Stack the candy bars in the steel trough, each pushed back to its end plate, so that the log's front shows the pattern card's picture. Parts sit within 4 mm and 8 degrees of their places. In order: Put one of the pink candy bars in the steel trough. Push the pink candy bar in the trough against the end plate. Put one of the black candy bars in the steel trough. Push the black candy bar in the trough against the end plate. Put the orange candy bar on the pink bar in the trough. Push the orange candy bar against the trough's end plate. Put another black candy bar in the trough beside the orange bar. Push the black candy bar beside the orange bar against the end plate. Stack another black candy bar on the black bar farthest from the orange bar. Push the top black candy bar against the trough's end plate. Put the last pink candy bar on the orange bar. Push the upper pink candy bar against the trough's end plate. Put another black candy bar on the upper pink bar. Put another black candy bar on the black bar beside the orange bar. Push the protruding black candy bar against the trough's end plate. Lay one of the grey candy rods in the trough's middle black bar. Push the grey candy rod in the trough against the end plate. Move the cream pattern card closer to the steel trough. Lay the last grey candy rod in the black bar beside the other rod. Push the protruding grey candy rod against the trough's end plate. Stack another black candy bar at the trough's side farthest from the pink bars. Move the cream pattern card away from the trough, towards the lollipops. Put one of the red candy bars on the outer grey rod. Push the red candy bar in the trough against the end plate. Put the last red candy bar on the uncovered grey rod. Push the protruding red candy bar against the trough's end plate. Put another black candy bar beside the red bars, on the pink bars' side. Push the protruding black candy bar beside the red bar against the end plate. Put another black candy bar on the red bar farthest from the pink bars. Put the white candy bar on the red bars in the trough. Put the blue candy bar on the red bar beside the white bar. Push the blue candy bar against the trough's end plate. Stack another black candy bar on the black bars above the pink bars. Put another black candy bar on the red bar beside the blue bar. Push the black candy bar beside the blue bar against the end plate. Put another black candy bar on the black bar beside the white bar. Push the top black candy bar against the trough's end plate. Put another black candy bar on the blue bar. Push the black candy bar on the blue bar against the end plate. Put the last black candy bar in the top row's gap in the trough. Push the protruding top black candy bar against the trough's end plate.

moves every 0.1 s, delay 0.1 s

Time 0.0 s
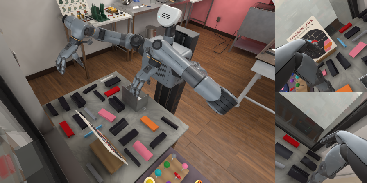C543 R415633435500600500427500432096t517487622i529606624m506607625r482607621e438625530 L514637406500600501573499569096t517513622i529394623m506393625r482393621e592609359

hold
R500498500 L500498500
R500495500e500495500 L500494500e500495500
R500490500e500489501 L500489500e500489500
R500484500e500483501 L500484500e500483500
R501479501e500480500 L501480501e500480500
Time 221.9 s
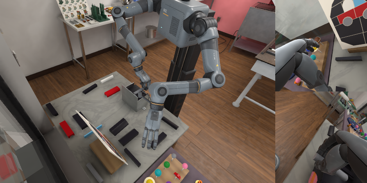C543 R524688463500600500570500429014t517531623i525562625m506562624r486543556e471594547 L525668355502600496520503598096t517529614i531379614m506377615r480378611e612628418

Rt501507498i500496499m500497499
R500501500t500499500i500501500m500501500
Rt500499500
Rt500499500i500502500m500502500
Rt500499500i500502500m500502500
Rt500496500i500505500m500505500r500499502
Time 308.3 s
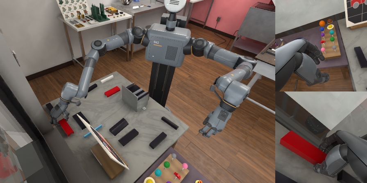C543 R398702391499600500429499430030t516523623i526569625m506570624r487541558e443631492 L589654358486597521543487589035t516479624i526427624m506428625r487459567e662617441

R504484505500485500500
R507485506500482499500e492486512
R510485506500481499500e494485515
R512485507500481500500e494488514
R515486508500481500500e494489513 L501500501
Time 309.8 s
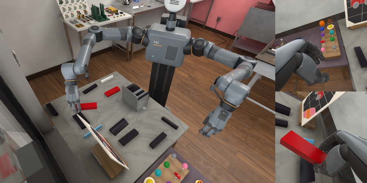C543 R425679403499600499525499403030t516523623i526569625m506570624r487542557e435616512 L589654358486597521543487589035t516479624i526427624m506428625r487459567e662617441

R527490511501481500500
R528490510501481500500e500494500
R528490510501481499500
R527490510500481499500
R527492511500482500500
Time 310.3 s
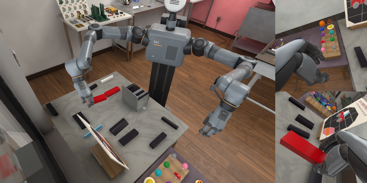C543 R440674409500600499558500419030t516523623i526569625m506570624r487542557e435614514 L590654358486597521543487589035t516479624i526427624m506428625r487459567e662617441

R527492511501482500500
R528492511501481499500
R529493511500481499500
R528494511500481500500
R528494511501481500500
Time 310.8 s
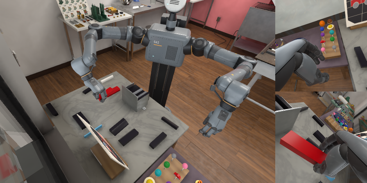C543 R455670415500600499583500445030t516523623i526569625m506570624r487542557e435614514 L589654358486597521543487589035t516479624i526427624m506428625r487459567e662617441

R528493511501481500500
R528495512501481500500
R527495511500482500500e502497491
R528495511500481500500
R525496511501483500500
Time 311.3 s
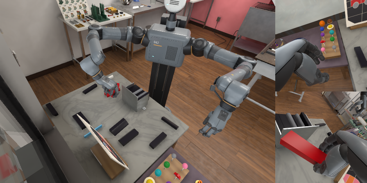C543 R471667421499600499598500478030t516523623i526569625m506570624r487542557e435614511 L589654358486597521543487589035t516479624i526427624m506428625r487459567e662618441

R515498507501490499500
R505499502500496499500
hold
hold
R511498505501492500500
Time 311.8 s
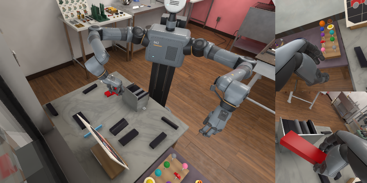C543 R476666424500600500600500492030t516523623i526569625m506570624r487542556e436614508 L589654358486597521543487589035t516479624i526427624m506428625r487459567e662618441

R523497510500484500500
R527497511500482501500
R526498512500481501500
R525499512500481500500
R524499512501481500500
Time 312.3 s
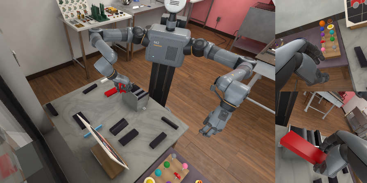C543 R488665429500600499598501522030t516523623i526569625m506570624r487542556e437615503 L590654358486597521543487589035t516479624i526427624m506428625r487459567e662618441

R523499511501481500500
R523500511500481500500
R523500511500481500500e506502484
R523501511501482500500e506501483 Le500499501
R521502512501482500500e508502484
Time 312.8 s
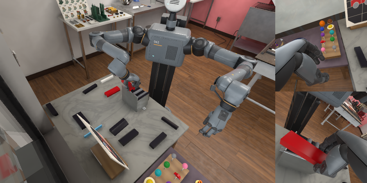C543 R501665435500600500583500556030t516523623i526569625m506570624r487542556e440618495 L590654358486597521543487589035t516479624i526427624m506428625r487459567e662617441

R520502512500481500500
R520502510500481500500
R519503511500481500500
R518503512500481500500
R518503511500482500500
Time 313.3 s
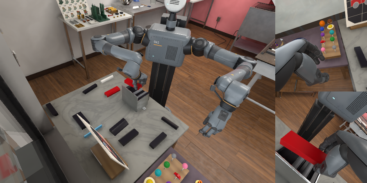C543 R512667441500600500558500582030t516523623i526569625m506570624r487542556e445620486 L589654358486597521543487589035t516479624i526427624m506428625r487459567e662618441

R517504510500482500500
R516504510500481500500e511501485
R514504510501481501500
R514505510501481501500
R513505510500481500500e511494487
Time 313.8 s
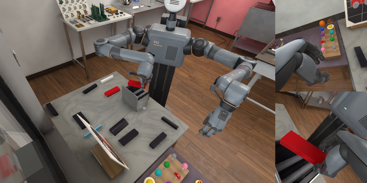C543 R521669447500600500525500597030t516523623i526569625m506570624r487542556e451622478 L589654358486597521543487589035t516479624i526427624m506428625r487459567e662618441

R512506510499481500500e512482487
R510506509500482500500e512482487
R509506509500482500500e513485488
R508506508500481500500e513486489
R507506508500481500500e513486490
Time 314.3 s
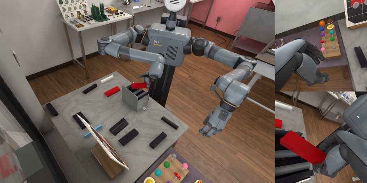C543 R527673452500600500489500599030t516523623i526569625m506570624r487542556e458616471 L590654358486597521543487589035t516479624i526427624m506428625r487459567e662617441

R506505507500481500500e513484491
R505506507500481500500e513483492
R503506507500481500500e512486493
R502505506500482500500e512485494
R500504504500483500500e512485495
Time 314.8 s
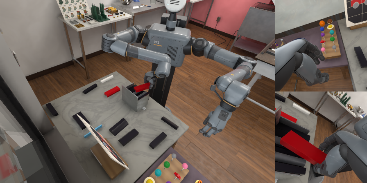C543 R530677455500600500453500588030t516523623i526569625m506570624r487542556e466608466 L590654358486597521543487589035t516479624i526427624m506428625r487459567e662618441

R499503503499484501500e508488497
R499502503499486501500e507488498
R498500501500489500500e508486499
R499500501500494500500
hold
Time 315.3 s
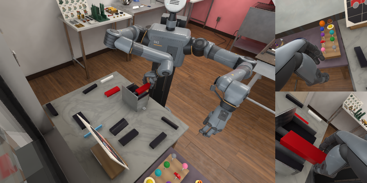C543 R529678457500600500432500573030t516523623i526569625m506570624r487542556e471600464 L590654358486597521543487589035t516479624i526427624m506428625r487459567e662618441

hold
R499499500500500500500
hold
R500500500
R502505498498500501500
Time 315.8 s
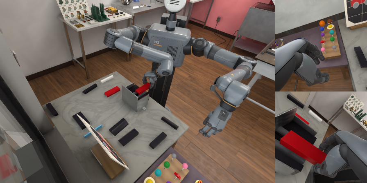C543 R529678457500600500432500573030t516523623i526569625m506570624r487542556e471600464 L589654358486597521543487589035t516479624i526427624m506428625r487459567e662618441

R503511497496499502500
R503514497497499502500
R503513497
R502511498
R501508499e503502498
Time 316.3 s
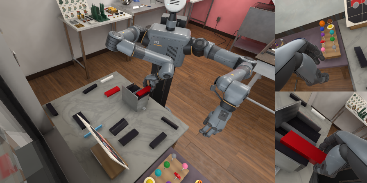C543 R530684455498600496431501572030t516523623i526569625m506570624r487542556e473603462 L590654358486597521543487589035t516479624i526427624m506428625r487459567e662618441

Re503499499
hold
R500500500
hold
Rt504523494i499488497m500490497
